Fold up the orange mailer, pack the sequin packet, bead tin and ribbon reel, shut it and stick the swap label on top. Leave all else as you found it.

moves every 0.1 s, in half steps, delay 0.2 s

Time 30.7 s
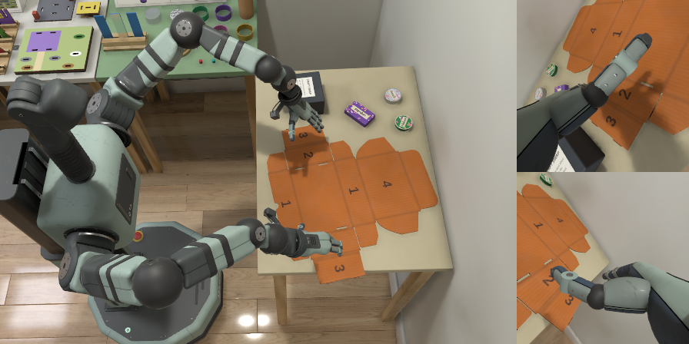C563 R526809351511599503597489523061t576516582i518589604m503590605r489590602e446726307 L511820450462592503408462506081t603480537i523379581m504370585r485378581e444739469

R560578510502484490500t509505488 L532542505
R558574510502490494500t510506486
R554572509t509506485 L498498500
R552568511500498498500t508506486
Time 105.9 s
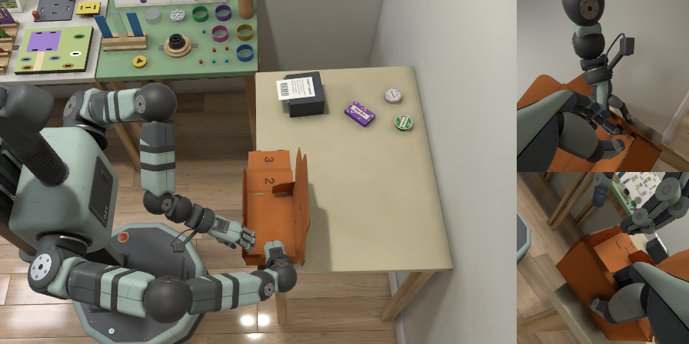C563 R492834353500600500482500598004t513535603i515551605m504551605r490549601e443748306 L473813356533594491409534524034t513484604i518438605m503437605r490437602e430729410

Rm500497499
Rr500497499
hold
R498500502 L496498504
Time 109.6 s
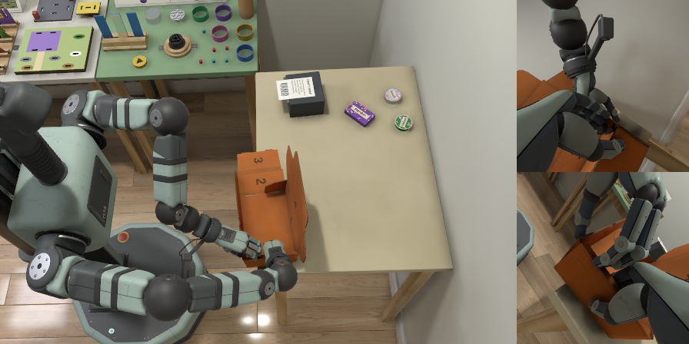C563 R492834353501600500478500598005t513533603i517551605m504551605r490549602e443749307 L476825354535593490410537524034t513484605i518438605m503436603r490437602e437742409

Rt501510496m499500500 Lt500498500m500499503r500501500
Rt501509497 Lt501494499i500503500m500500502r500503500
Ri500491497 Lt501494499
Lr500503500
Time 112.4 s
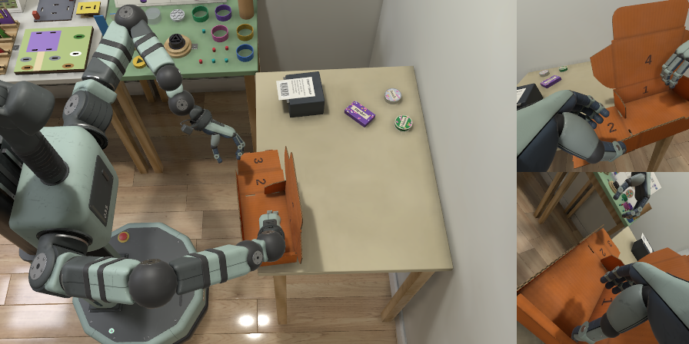C563 R490819369508600497495503600070t512498605i517580606m503581606r489581602e438734311 L461810424511572431402498482040t513487605i518435605m503434605r490434602e387765505

R498570526498508496500 L486570524452514493500
R502576508 L490584510450512493500
R502562502 L490582506452510493500
R498546498 L488554504468506495500
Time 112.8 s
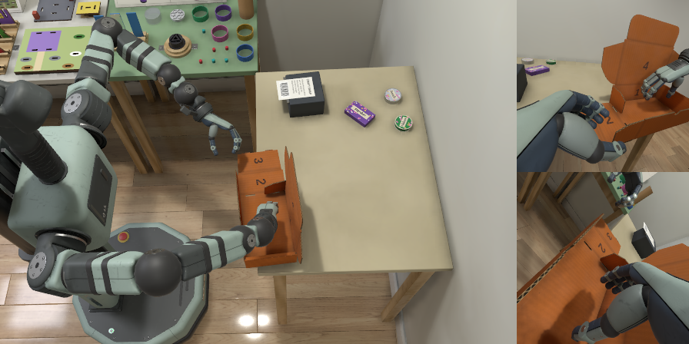C563 R489831376512599495502505600070t512498605i517580606m503581606r489581602e442740316 L458822430506544411400498492040t513487605i518435605m503434605r490434602e375774506

R494538498 L492520502
R492528496 L496496498496500498500
R492520494 L498494498
R492518494i501500500
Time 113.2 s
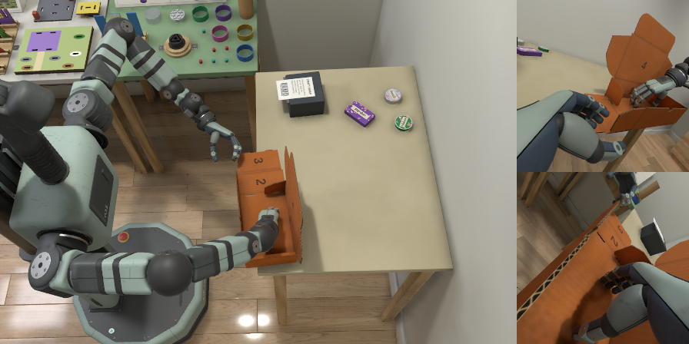C563 R489838376512599496502504600070t512498605i517580605m503581606r489581602e444744317 L456828431505531405400500495040t513487605i518435605m503434605r490434602e382774506

R494518496
hold
Ri503499500m501499500
hold
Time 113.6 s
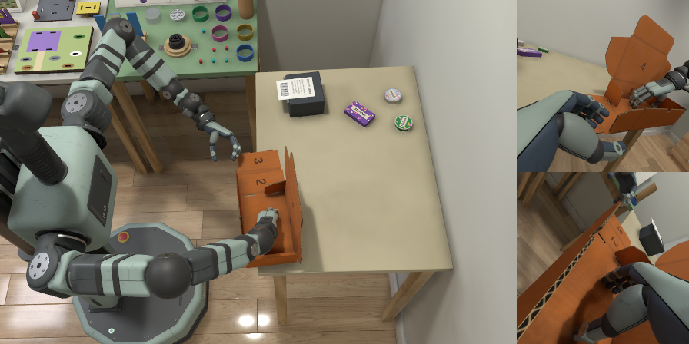C563 R489839376513599498502502600070t512498605i516581605m503581605r489581602e444745316 L456828431505531405400500495040t513487605i518435605m503434605r490434602e382774506

hold
Ri503500501 L500498496
Ri504500501 L502498496
L502500496
hold
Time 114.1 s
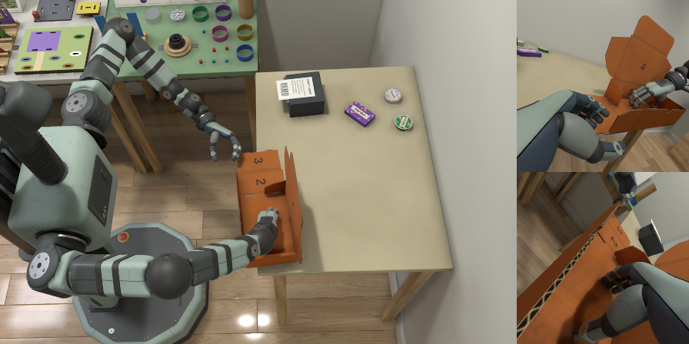C563 R489839376513599498502502600070t512498605i516581605m504580605r489581602e444745316 L457828430504531405400500495040t513487605i518435605m503434605r490434602e383774506

hold
Rm500501500
Ri504499501 L492500492500496500500
L474506476500490500500
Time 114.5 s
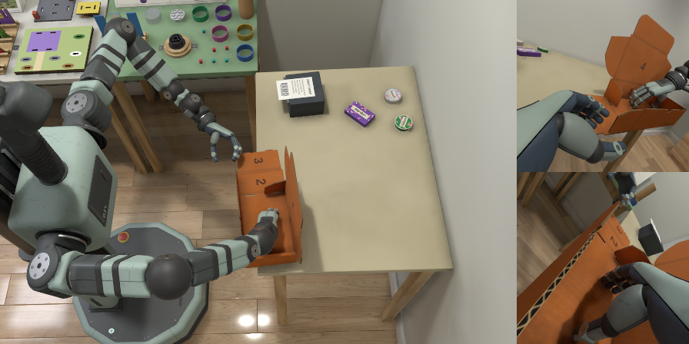C563 R489839376513599498503502600070t512498605i517581605m504580605r489581602e444745316 L457828430505531405400500495040t513487605i518435605m503434605r490434602e383774505

L465510457500486500500
Ri504499500 L479512448
L499510446
L507508450500500500500
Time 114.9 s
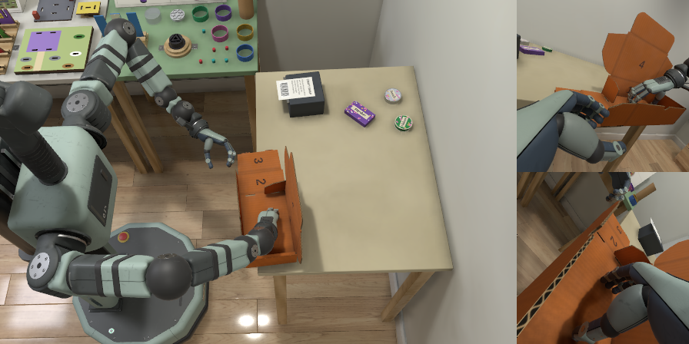C563 R489839376513599498503502600070t512498605i517581606m504581605r489581602e444745316 L452830423511531406401500488040t513487605i518435605m503434605r490434602e386775505

L513504464
L530500485
L548498497
L556498495
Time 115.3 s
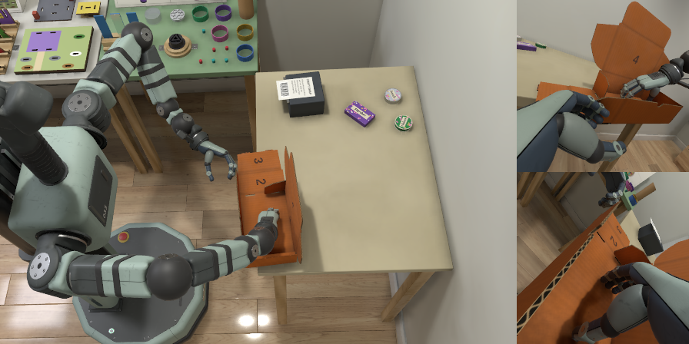C563 R490839376513599498503502600070t512498605i518581605m504581605r489581602e444745316 L456831416511531406401500488040t513487605i518435605m503434605r490434602e397776502

L554498485
L543498469m501499501
L531500455
L517500444
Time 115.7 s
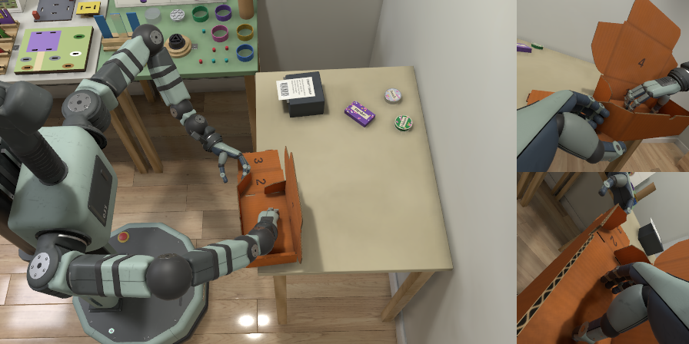C563 R490839376513599498503502600070t512498605i518581605m504581605r489581602e444745316 L467831412511531406401500488039t513487605i518436605m503434605r490434602e407775498

L509500440i499498501
L503498438
L497500446
L487500468
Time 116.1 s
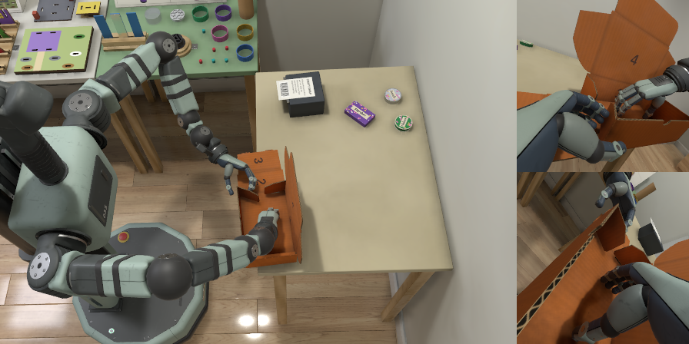C563 R490839376513599498503502600070t512498605i518581605m504581605r489581602e444745316 L469831402511531406401500488041t513487605i517434605m504434606r490434602e416777492

Ri504498501 L478500486m499500499
L472500493i501501500
L478500500i501502500
Ri504498500 L492500512m500501500
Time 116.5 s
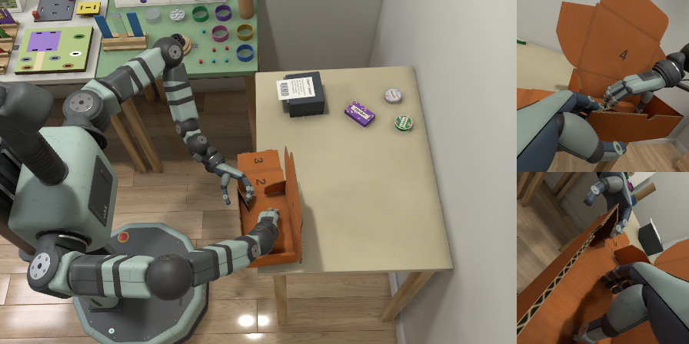C563 R490839376513599498503502600070t512498605i518581606m504581605r489581602e444745316 L465831397511531406401500488041t513487605i517433606m503433605r490434602e418779490

L502500526
L503498544i500502500
L501500560
Ri503497501 L495500580i500502499
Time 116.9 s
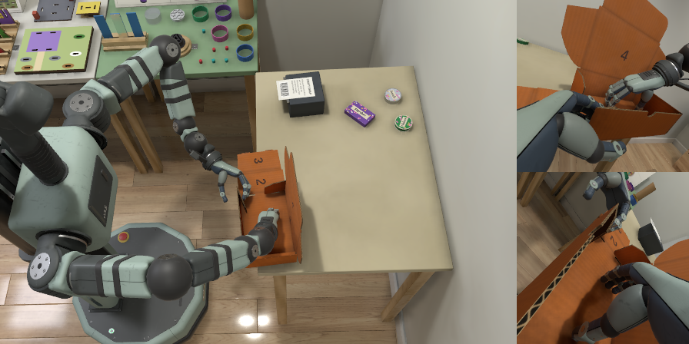C563 R490839376513599498503502600071t512498605i518581605m504581605r489581602e444745316 L465831402511531406401500488040t513487605i518433606m503434605r490434602e415777493

L485502582506502496500
L473508560524510488500i500499500
L463514535538518481500
L462514525544520479500
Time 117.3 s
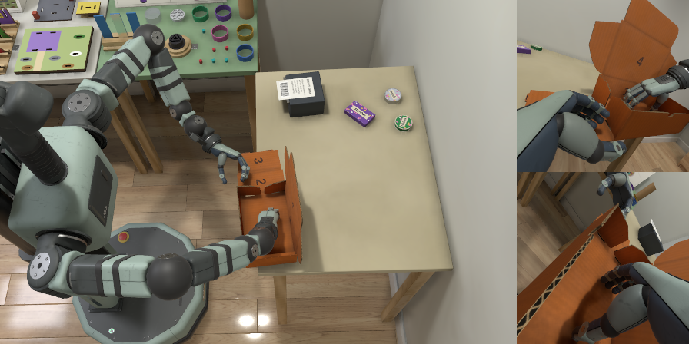C563 R490839376513599498503502600070t512498605i518580605m504581605r489581602e444745316 L462832417510537408401504491039t513487605i518435605m503434605r490434602e402773500

L461514527546520479500
L461512527546520479500e434498519
L463512531546520477500
L465510533546520479500
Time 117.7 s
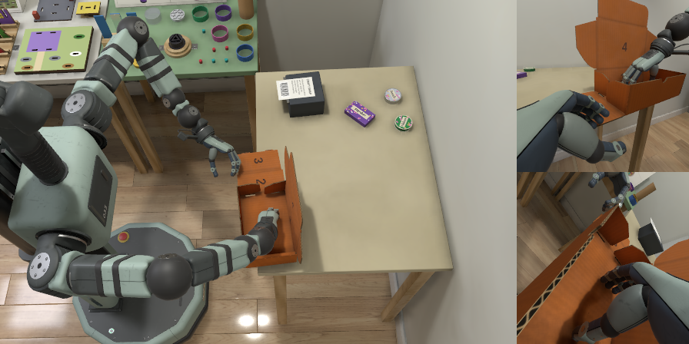C563 R490839376513599498503502600070t512498605i518581605m504581605r489581602e444745316 L454836423506563423402520509040t513487605i518434606m503434605r490434602e390771504

L467508533548522479500
L467504533548522479500
L467504533546520479500
L469502533546520479500
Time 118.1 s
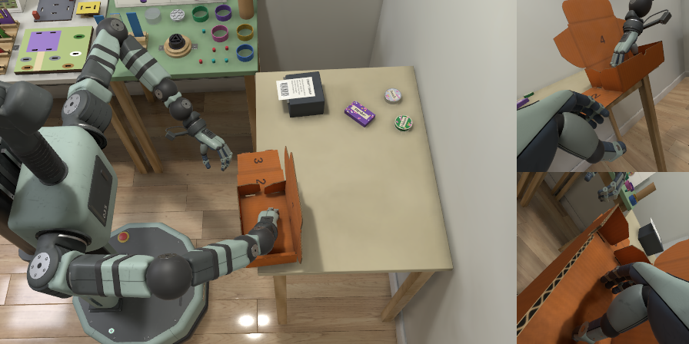C563 R490839376513599498503502600070t512498605i518581605m504581605r489581602e444745316 L446839432509586450410529534040t513487605i518434606m503434605r490434602e372777506

L469498533546520479500e450514491
L471496533546520479500e454510491
L475496528540518483500
L488498516524510490500
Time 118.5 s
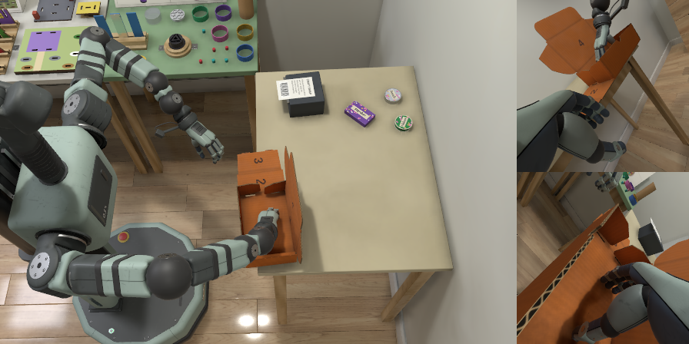C563 R490839376513599498503502600070t512498605i518580605m504581605r489581602e444745316 L441839439517595475420528553040t513487605i518434606m503434605r490434602e360782504

L496498504
hold
hold
Li500488500m500489500r500489500
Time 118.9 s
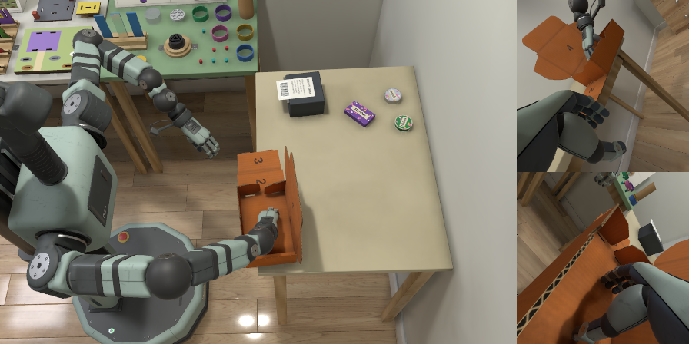C563 R490839376513599498503502600070t512498605i517581605m504581605r489581602e444745316 L440839441520597484424526559040t513487605i518434606m503434605r490434602e357782504

Li499490500m500484501r500485500
Li500484499m500484501r500485499
Ri504498501 Li501484497m501484499r499485498
Li502485497m501484498r498485497
Li502485495m500484497r498485496
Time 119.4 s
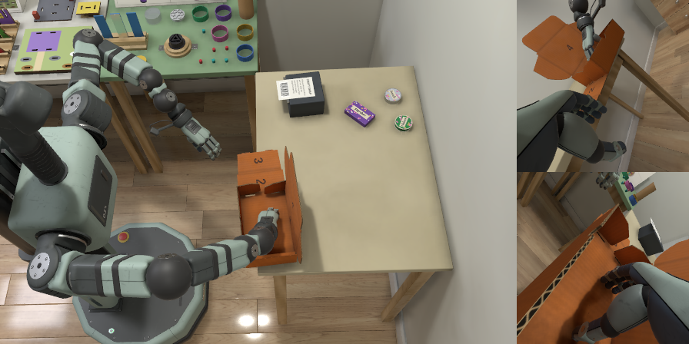C563 R490839376513599498503502600070t512498605i517581605m504581605r489581602e444745316 L440839441520597484423526559055t513487605i518420605m503419606r490419602e357782504

Li502486494m500484495r498485494
Li502488494m500484494r498485493
Li501489494m500485493r499486492
Li501491494m500486492r499488492
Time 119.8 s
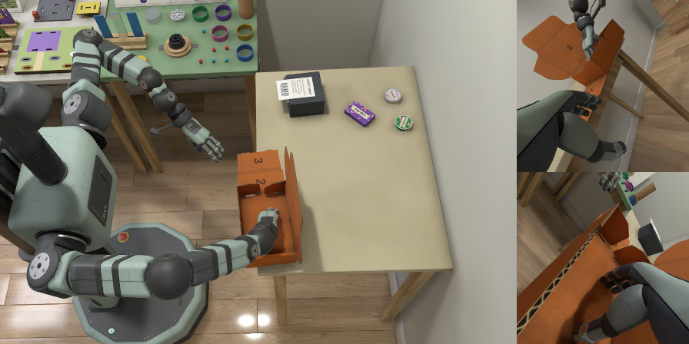C563 R490839376513599498503502600070t512498605i518581606m504581605r489581602e444745316 L440839441520597484423526559074t513487605i520401599m504399602r487400597e357782504

Li501492494m500489493r499490493
Li501494495m500491495r499493495
L498506500i501494494m500494496r499495496
L498536502500502500500i501494494m500495497r500495496
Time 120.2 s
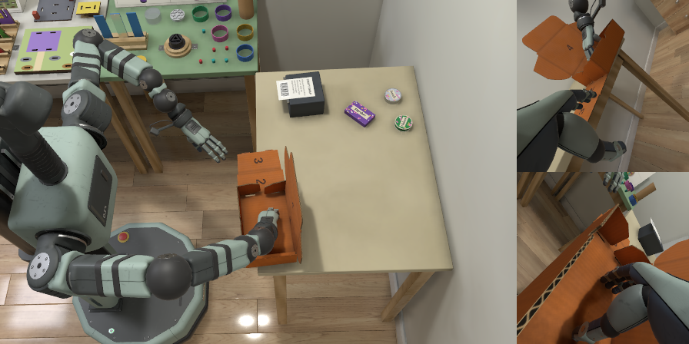C563 R490839376513599498503502600070t512498605i518581606m504581605r489581602e444745316 L440839441520597484423526559081t513487605i521390592m504382593r486385587e357782504

L498568504i501493493m500495496
L508580502500502500500i500494493r500497497
L520572498m500496496
L538542501
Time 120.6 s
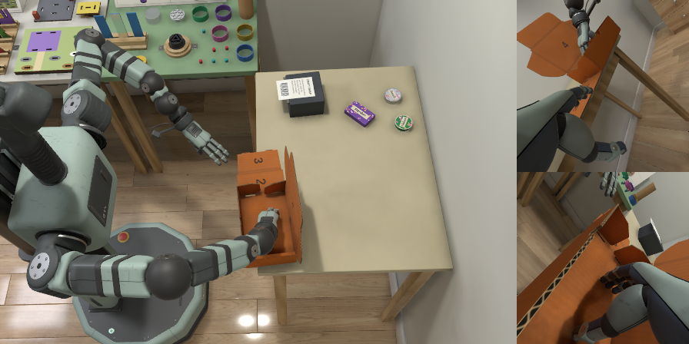C563 R490839376513599498503502600070t512498605i518581606m504581605r489581602e444745316 L440848441520597484424526560081t513487605i523382585m504375589r486379583e362781505

L548512503i500499499e614442502
L548498501e596448492
L536492501500500498500e562466489
L522480500498504498500e510488496
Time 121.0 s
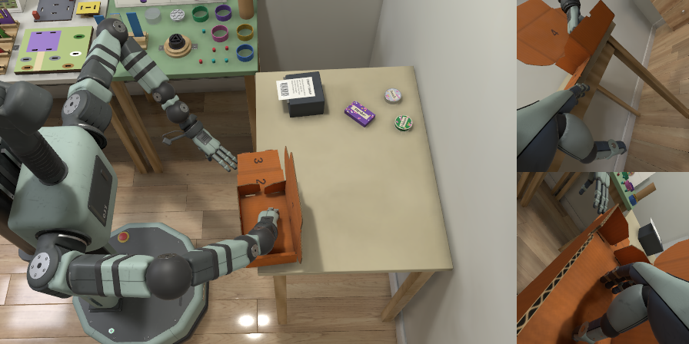C563 R490839376513599498503502600070t512498605i518580606m504581605r489581602e444745316 L449855442520597484424526560081t513487605i522379581m504372586r485378582e384771505

L514466502496508496500e472506507
L514460502496508494500r499500501e468510507
Ri504498500 L520460502496508494500e486502504
L524460498496510496500m500499499
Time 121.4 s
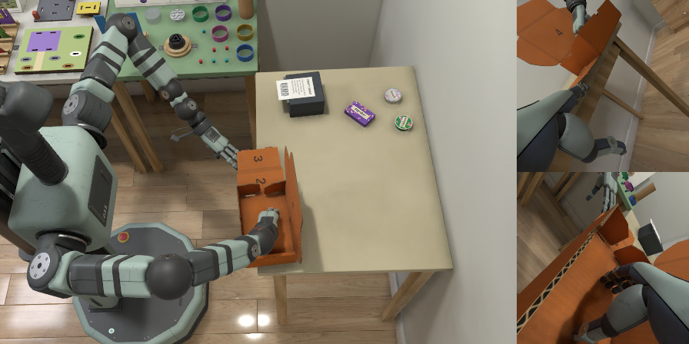C563 R490839376513599498503502600070t512498605i518580606m504581605r489581602e444745316 L453851442521596481427528562081t513487605i522380581m504372586r485378582e382770506

L524460496496510496500m499499500
L522462496494516494500r501499499
L520466498490520492500i500498498
Ri503498501 L512478498492514494500i500497496m500501500
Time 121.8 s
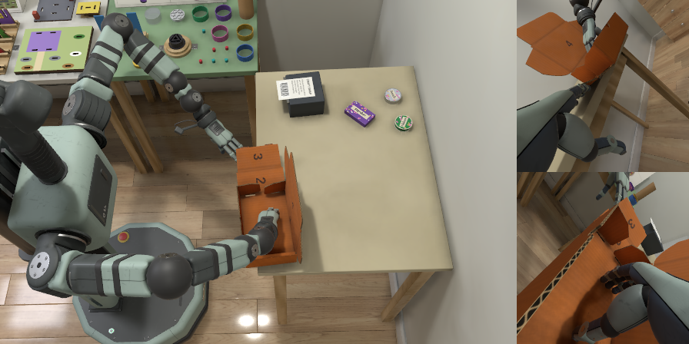C563 R490839376513599498503502600070t512498605i518581605m504581605r489581602e444745316 L458842442523594476434533567081t513487605i522381583m503370585r485378582e382769506

L504490498i500496495m500500499
Li501495494m500498498r500500499
Lm500496496
hold
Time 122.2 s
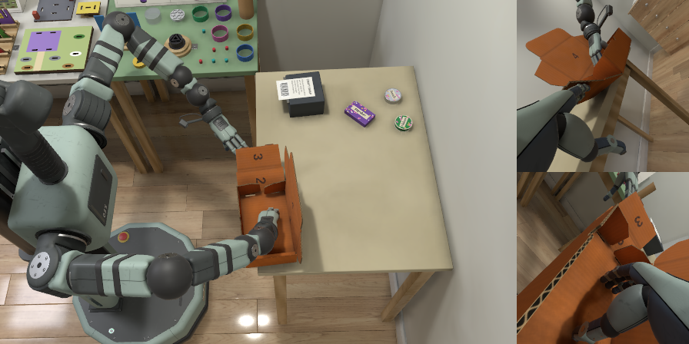C563 R490839376513599498503502600070t512498605i518580605m504581605r489581602e444745316 L460840442524593471439537570081t513487605i522379581m503373588r485377581e384768506

Li501500500m500499499r499497497
L504492494500504498500t500502500i498524519m500527519r502521515
L522462478496514496500t498506500i495566526m500558522r504545520
L541436463490522494500t499509499i495566520m500546517r504543517
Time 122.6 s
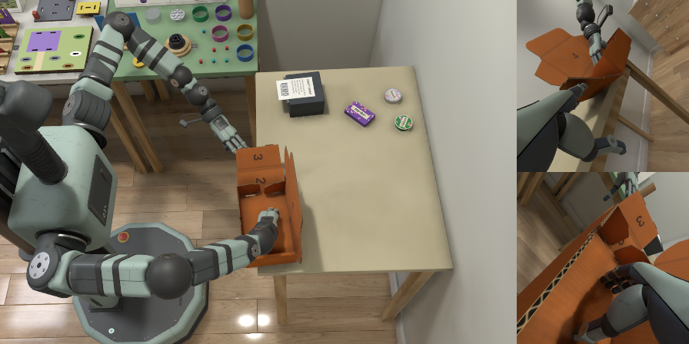C563 R490839376513599498503502600070t512498605i518580605m504581605r489581602e444745316 L460839442524593471439538570081t513487605i522378579m503370584r485378582e384768505

Ri503498500 L547430457488526492500t500510499i496551504m500527503r502520505
L543436457488530492500t498510500i499498502m500503499
L541442457488530494500t499510499i500476502m500498499r500496500
L543444453490530496500t501507498i501473501m500496499r500497500
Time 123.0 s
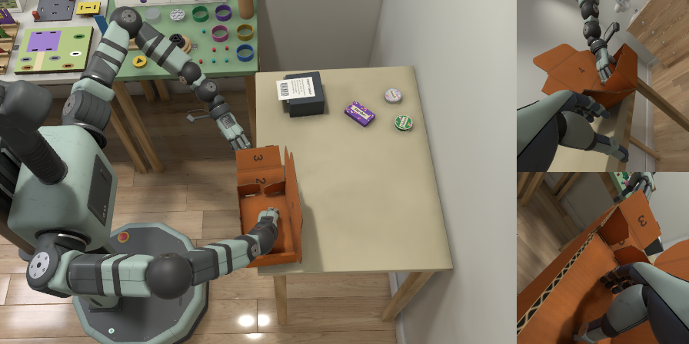C563 R490839376513599498503502600070t512498605i518581605m504581605r489581602e444745316 L468828435523589462453545576050t512496606i517446604m503421606r489420602e396759502

L545450449496528498500i501485498m500496499
L545458447498526498500m500496499
L541474441500522498500m500497500
Ri503498501 L533490437500516500500i500497499
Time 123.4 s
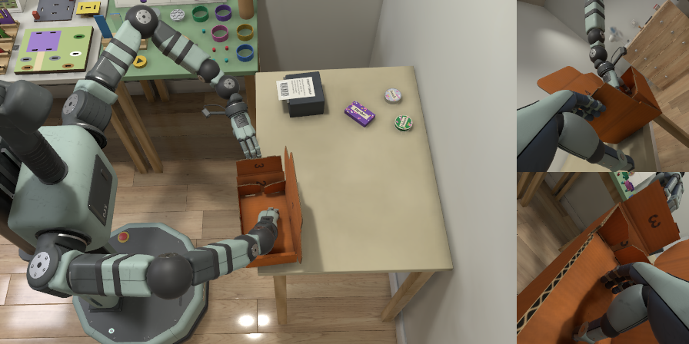C563 R490839376513599498503502600070t512498605i518580605m504581605r489581602e444745316 L478816424515587452473550582073t513504604i518419606m503417605r489416602e410754494

L523504444500508500500i500497500m500500501
L515512456i500497500
Ri503498501 L511520468
L508522474500500500500
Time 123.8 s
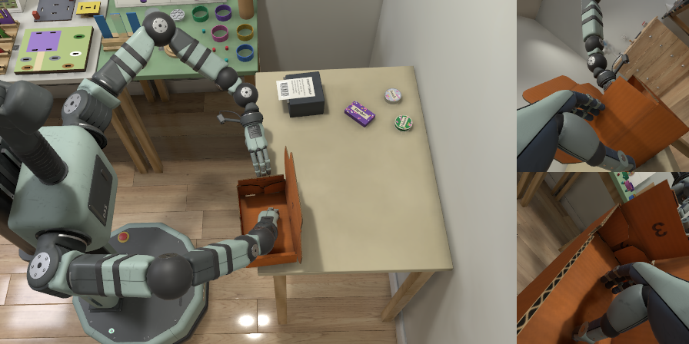C563 R490839376513599498503502600070t512498605i518581605m504581605r489581602e444745316 L483815414512587451479550584075t513504604i518418606m503416605r489416602e420754487

Ri503498501 L504516484
hold
hold
L500502498t500499501
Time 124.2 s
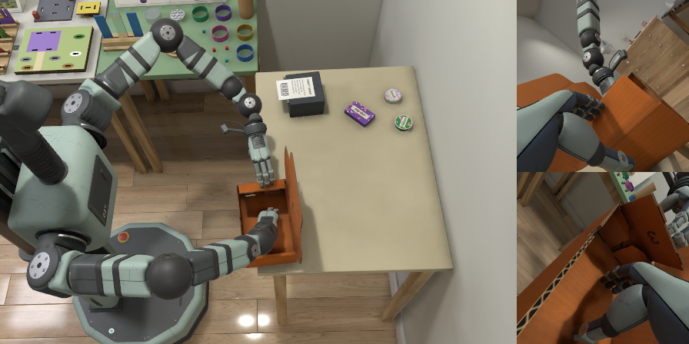C563 R490839376513599498503502600070t512498605i518581605m504581605r489581602e444745316 L485819409512586451479550584075t513504604i518416605m503417605r489416602e423755484

L502508486t500495500i500503500m500503500r500503500
L502518474t500494500i500505500m500505500r500505500
L503524472t500496500m500505500
L502528478t500496500i500504500m500505500r500505500
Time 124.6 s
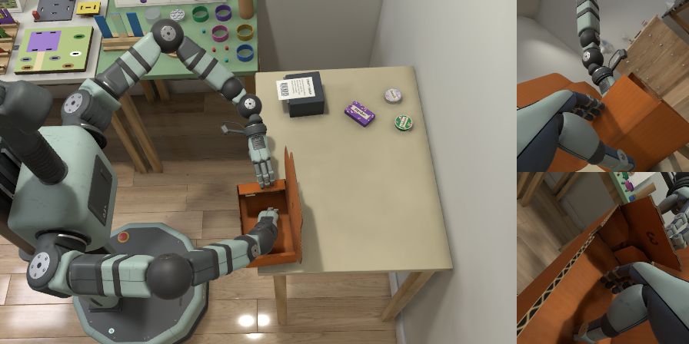C563 R489839376513599498503502600070t512498605i517580606m504581605r489581602e444745316 L485820408512586451479550584071t513502605i518418606m503419605r489418602e425756483

L502528484t499495500i500504500m500505500r500505500
L502528488502500500500i500504500m500505500r500505500
L502520496510500502500t500496500i500504500m500505500r500505500
L500510504518500504500t500496500i500504500m500505500r500505500
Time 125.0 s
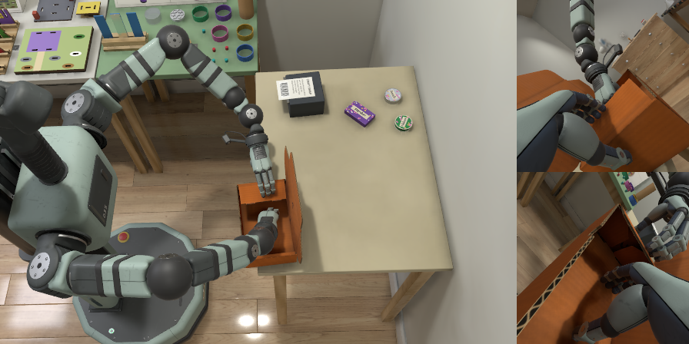C563 R489839376513599498503502600070t512498605i517581606m504581605r489581602e444745316 L486826404512587451479550584058t512495605i518424605m503425605r489425602e428759480

L500506504526502506500t500501500i500504500m500501500r500505500
L500508502530504507500i500505500r500505500
L502512500532506507500i500505500m500499500r500505500
L502516500536508507500t500494500i500503500m500502500r500501500
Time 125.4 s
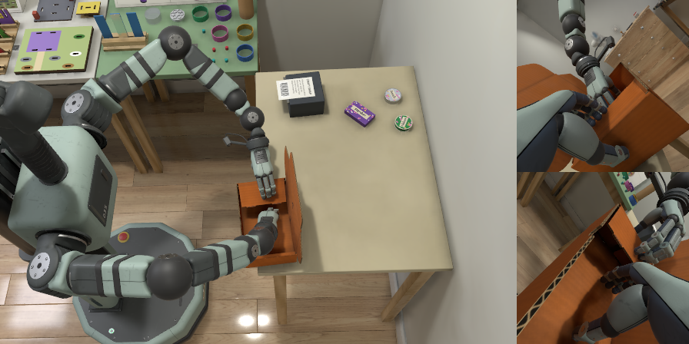C563 R489839376513599498503502600070t512498605i518581606m504581605r489581602e444745316 L486828404508593463479538590054t513494605i518428605m503427605r489430602e430753476

L500520500536508509500t501491500i500503500m500503500r500501500
L498520502532510507500r500501500
Ri504497500 L496516502524512504500t500494500i500504500m500503500
L494512504518514502500t500495499i500505500m500504500
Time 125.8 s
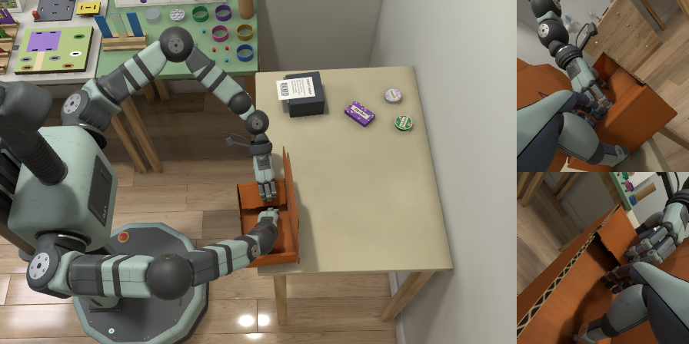C563 R489839376513599498503502600071t512498605i518581606m504581605r489581602e444745316 L486831405502599486483514597047t513489605i518430605m503428605r489432602e434746466

L494510506514514502500t500495499i500506500m500504500r500501500
L496506506512514502500t500496499i500506500m500504500
R492516496i503496501 L496504506506514500500t500497500i500506500m500504500r500501500
Rm499500500 L496504506502512500500t500497500i500506500m500504500
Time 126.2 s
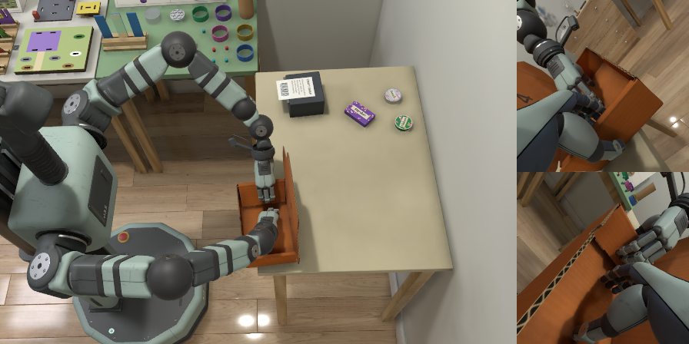C563 R490839376513599498503501600071t512498605i518581605m504581605r489581602e444745316 L485833406500600498492502600038t513483604i517432605m503432605r489432602e436743460

Rm499499500 L496502506500508500500t500497500i500506499r500501500
L496500504500506500500t500497500i500506499m500503500
Lt500497500i500506499m500503500r500501500
Ri503495501 Lm500503500
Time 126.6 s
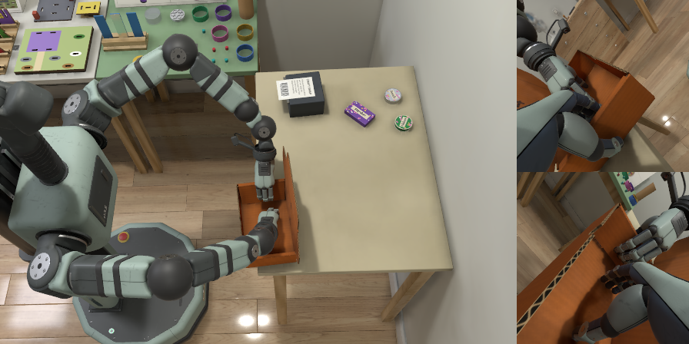C563 R490839376513599498503502600071t512498605i518581605m503581605r489581602e444745316 L485834407500600500499500600032t513480604i517435605m503436605r489433602e437743459

Lt500498500i500506500m500503500r500501500
Lt500498499i500507499m500503499r500501500
Lt500498499m500503499
Ri502495502 Lt500498499m500503499r500501500
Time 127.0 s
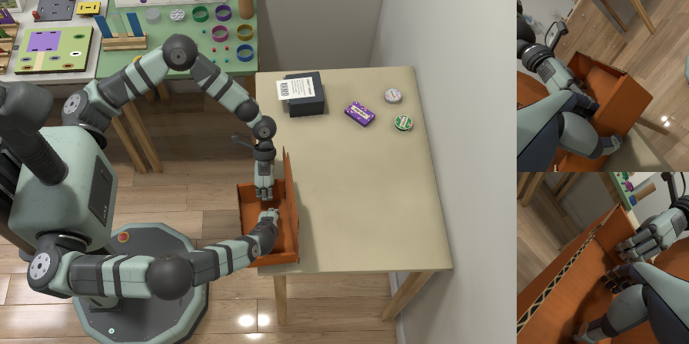C563 R490839376513599498503502600070t512498605i518581605m503580605r489581602e444745316 L485834407500600500501500600027t513477604i517437605m503438605r489434602e437743459

Lt500497500i500506499r500501500
R492514496i502494502 Lt500497500i500507499m500503500r500501500
R494502498 Lt500496499r500502500
R496488498 Lt500495499i500508499m500503500
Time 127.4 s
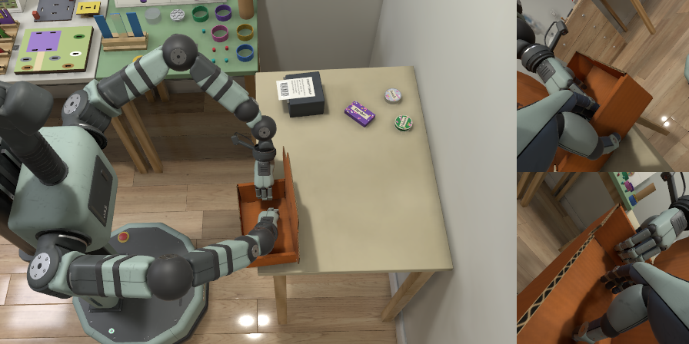C563 R490839376513599498503501600070t512498605i518581606m503580605r489581602e444745316 L485834407500600500501500600022t514474603i517439605m503440605r489435602e437743459

R500474498 Lt500494498i500509498m500504499r500502500
R502460500i500499500 L498498500t500492498r500502500
R500446500i498503499 Lt501490497i500508498r500502500
R498434500i498504499 Lt501488497i500509499m501503500r500502500
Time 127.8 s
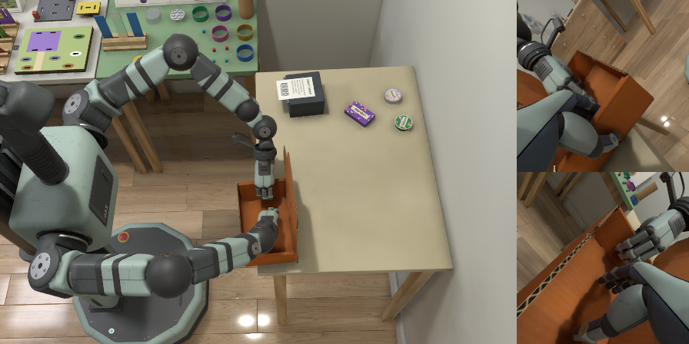C563 R490836376512599496502504600068t512498605i520576607m503580605r489581602e443741316 L485834408500600500500500600019t513474603i517442605m503443605r489437602e436743459

R498426500i498504499e480466488 Lt501487496i500509498m501503499r500503499
R496430500e480472488 Lt501486496i500510498m500504499
R498456498e488484494 Lt501485495i500512497m500506499r500503500
R498482498e498496500 Lt501484494
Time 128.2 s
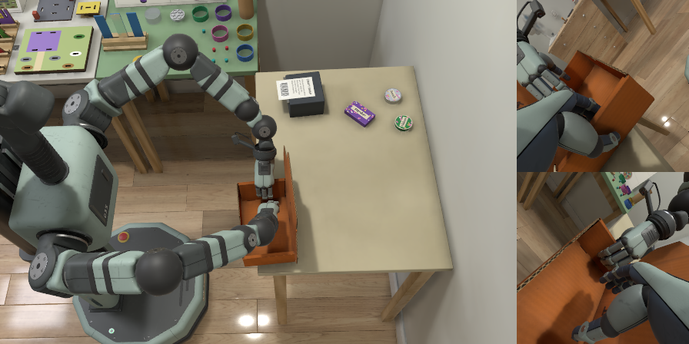C563 R490822376512599495502505600070t512498605i518580606m503580605r489581602e438734314 L485834408500600500500500600018t513473603i517442605m504443605r490440602e436744459

Re502502502 Lt502482493i500514496m500506498r500502500
Lt502481493m500507498r500503500
Lt502480492i499515495
Lt502479491r500503500
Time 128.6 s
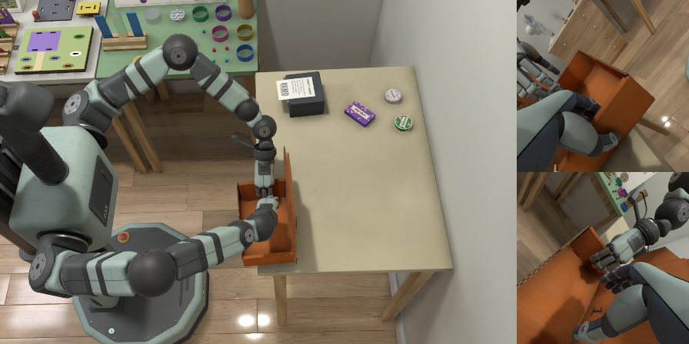C563 R490818376512599495502505600070t512498605i517581606m503580605r489581602e438733314 L485834408500600500500500600018t514473603i518443605m503443605r490442602e436744459

Lt502477490i499516495m501508497r500503499
hold
hold
hold
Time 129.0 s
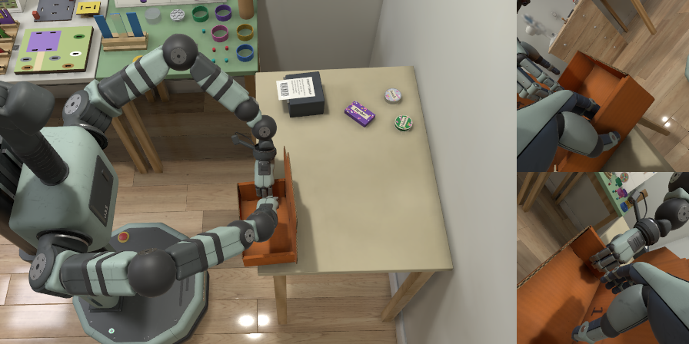C563 R490818376512599495502505600070t512498605i517581606m503580605r489581602e438733314 L485834407500600500501500600017t514473603i517443605m504444605r489446601e436744459

hold
hold
hold
hold
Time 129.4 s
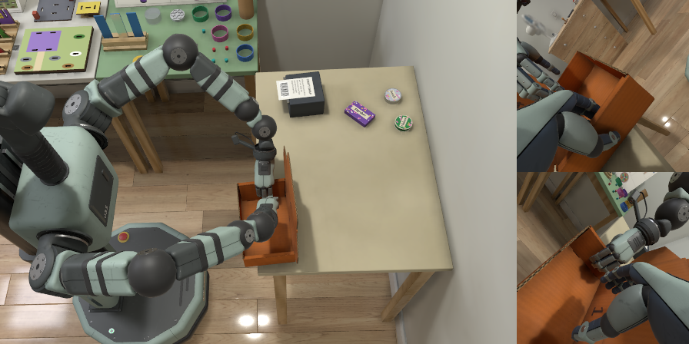C563 R490818376512599495502505600070t512498605i517581606m503580605r489581602e438733314 L485834407500600500501500600017t514473603i517443605m504444605r489446601e436744459

hold
L496500500
hold
hold
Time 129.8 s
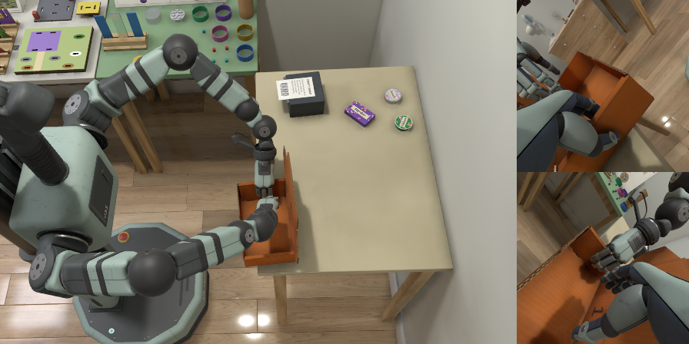C563 R490818376512599495502505600070t512498605i517581606m503580605r489581602e438733314 L485834407500600500501500600017t514473603i517443605m504444605r489446601e436744459

Lt503476490i500517495m500508497r500501500
Lt502478490i500516495
hold
hold
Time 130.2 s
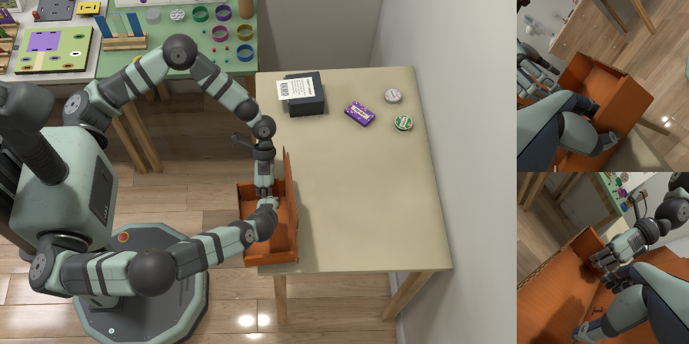C563 R490819376512599495502505600070t512498605i517581606m503580605r489581602e438733314 L485834408500600500500500600016t514472603i517443605m503444605r489446601e436744459

hold
hold
hold
hold
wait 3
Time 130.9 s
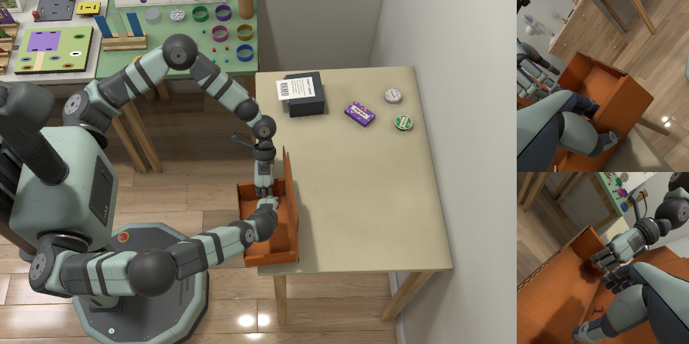C563 R490819376512599495502505600070t512498605i517581606m503580605r489581602e438733314 L485834408500600500500500600016t514472603i517443605m503444605r489446601e436744459

hold
hold
hold
hold
